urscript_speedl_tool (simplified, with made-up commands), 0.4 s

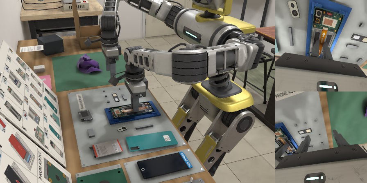R -111 514 1060, 0 100 0, -30 0 96, 76. L -8 572 876, 0 100 0, -30 0 95, 13. Base. Camera 596, 0 50 87, 100 0 0

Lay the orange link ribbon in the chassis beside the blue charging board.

right: speedl(in_tool([0.000, 0.000, 0.000, 0.00, 0.00, 0.00]), a=5)
right: rq_move(79)
left: speedl(in_tool([0.000, 0.000, 0.000, 0.00, 0.00, 0.00]), a=5)
left: rq_move(215)
set_base([0.000, 0.000, 0.000])
